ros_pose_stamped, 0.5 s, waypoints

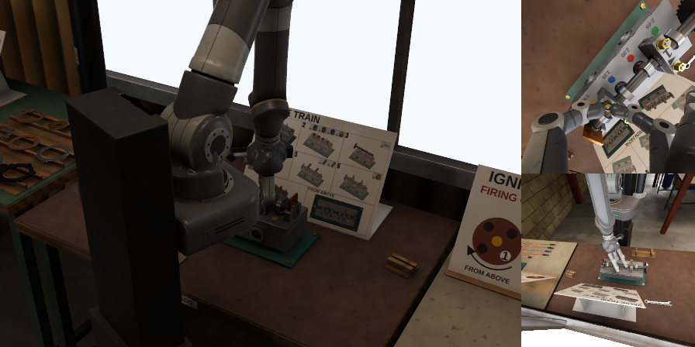R 371 171 161, 8 15 -98, 50 85 18, 6, tips 0 -17 158, 30 125 157, 0 13 161, -30 124 157. Base. Camera -540 -968 1078, 53 68 -51, 79 -62 0
pose: {position: {x: 0.3710, y: 0.1708, z: 0.1611}, orientation: {x: 0.263, y: 0.961, z: 0.086, w: 0.020}}
gripper: {position: 0.0064}
thumb: {thumb_x: 0.0000, thumb_y: -0.0165, thumb_z: 0.1585}
index: {index_x: 0.0303, index_y: 0.1246, index_z: 0.1568}
middle: {middle_x: 0.0000, middle_y: 0.0132, middle_z: 0.1606}
ring: {ring_x: -0.0303, ring_y: 0.1244, ring_z: 0.1568}
base: {forward: 0.0000, left: 0.0000, turn_left: 0.000}

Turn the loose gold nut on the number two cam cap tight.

pose: {position: {x: 0.3712, y: 0.1717, z: 0.1602}, orientation: {x: 0.330, y: 0.940, z: 0.084, w: 0.026}}
gripper: {position: 0.0000}
thumb: {thumb_x: 0.0000, thumb_y: -0.0141, thumb_z: 0.1562}
index: {index_x: 0.0303, index_y: 0.1141, index_z: 0.1650}
middle: {middle_x: 0.0000, middle_y: 0.0077, middle_z: 0.1578}
ring: {ring_x: -0.0303, ring_y: 0.1154, ring_z: 0.1645}
